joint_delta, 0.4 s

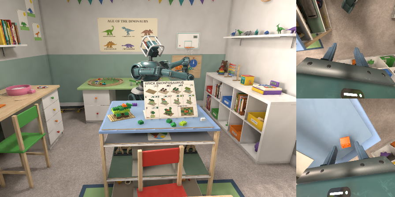R joints 99 3 -111 54 -70 79 29, 569 -17 52, -1 0 -100, -33 94 0, 54. L joints 126 66 -115 131 -74 88 89, 327 251 131, -1 0 -100, -47 88 0, 54. Torso joints 257. Base. Camera 1473 -1459 584, -68 67 -31, 70 71 0

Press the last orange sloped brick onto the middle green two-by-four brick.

R485496480499503474500500 L498500499501498498501500 T501 B500500500
